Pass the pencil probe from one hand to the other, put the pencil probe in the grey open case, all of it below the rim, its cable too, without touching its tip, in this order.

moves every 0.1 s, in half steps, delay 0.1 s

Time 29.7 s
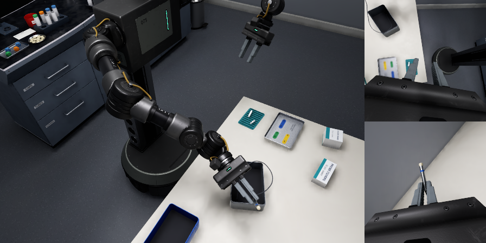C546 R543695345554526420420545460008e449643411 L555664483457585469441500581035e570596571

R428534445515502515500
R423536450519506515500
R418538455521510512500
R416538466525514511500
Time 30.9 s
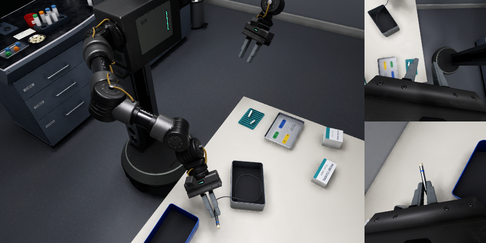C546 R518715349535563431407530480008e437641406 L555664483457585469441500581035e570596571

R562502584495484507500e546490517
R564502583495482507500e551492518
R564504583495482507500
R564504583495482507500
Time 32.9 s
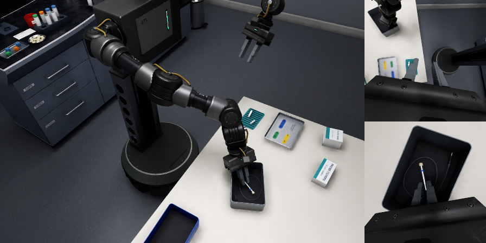C546 R548738389521588458411500454008e479652431 L555664483457585469441500581035e570596571

hold
hold
hold
hold
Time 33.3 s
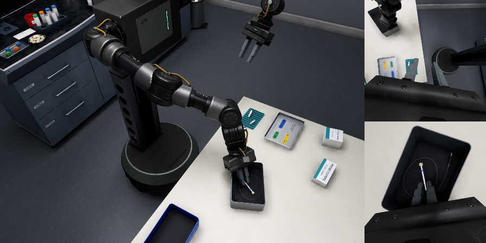C546 R548738389521588458411500455008e479652431 L555664483457585469441500581035e570596571

hold
hold
hold
hold
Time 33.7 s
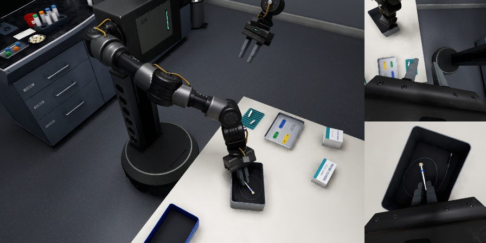C546 R548738389521588458411500455008e479652431 L555664483457585469441500581035e570596571

hold
hold
hold
R500500502500500500510
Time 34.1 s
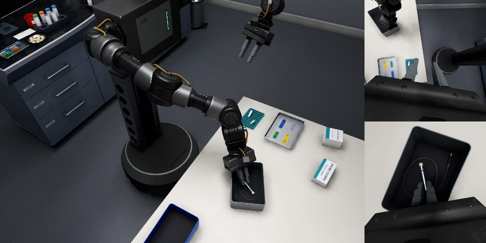C546 R548738389521588458411500455008e479652431 L555664483457585469441500581035e570596571

hold
hold
hold
R500494500
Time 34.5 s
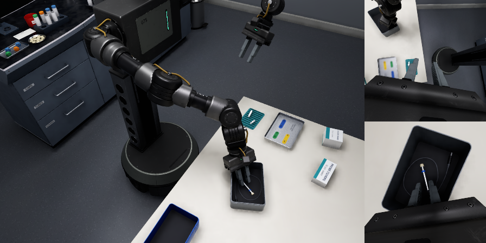C546 R548738389521588458411500455018e479652431 L555664483457585469441500581035e570596571

R500476500
R500456500
R500440502
R497432507500500500503
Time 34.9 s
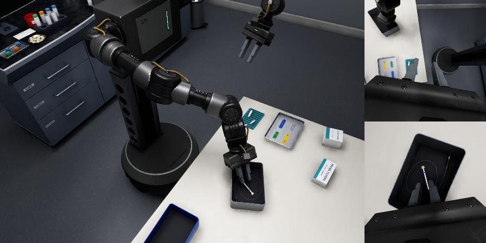C546 R548732389521588458411500454018e478649430 L555664483457585469441500581035e570596571

R488426513
R474426522500500500506
R458428535
R449438541
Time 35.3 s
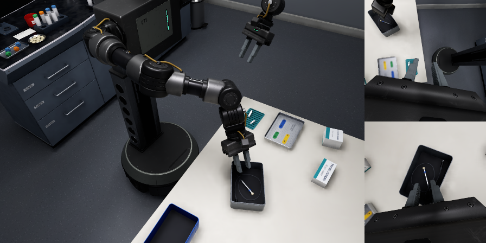C546 R545717392522588458411500454027e474638426 L555664483457585469441500581035e570596571

R456452535
R470470524
R486486511
R496498503502502502503
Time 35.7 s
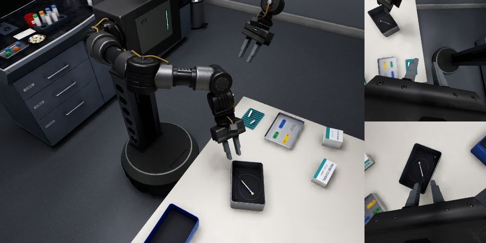C546 R537708399522588458411500454027e465629421 L555664483457585469441500581035e570596571

hold
hold
hold
hold
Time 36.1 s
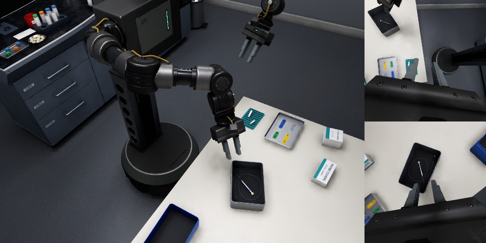C546 R537708399521588458411500455030e465629421 L555664483457585469441500581035e570596571

hold
hold
hold
hold
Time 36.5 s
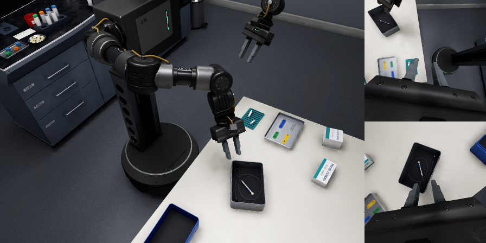C546 R537708399521588458411500455030e465629421 L555664483457585469441500581035e570596571

hold
hold
hold
hold
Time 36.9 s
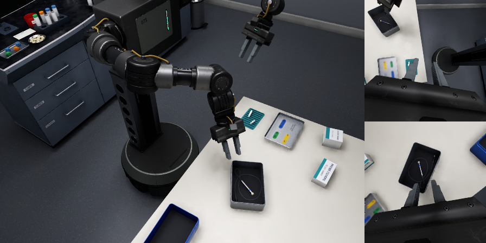C546 R537708399521588458411500455030e465629421 L555664483457585469441500581035e570596571

hold
hold
hold
hold
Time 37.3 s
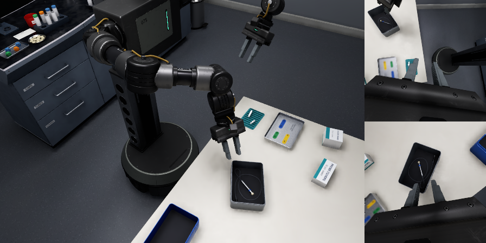C546 R537708399521588458411500455030e465629421 L555664483457585469441500581035e570596571

hold
hold
hold
hold
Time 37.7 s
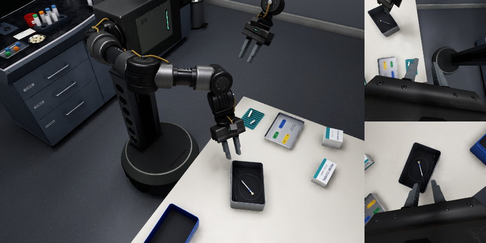C546 R537708399521588458411500455030e465629421 L555664483457585469441500581035e570596571

done
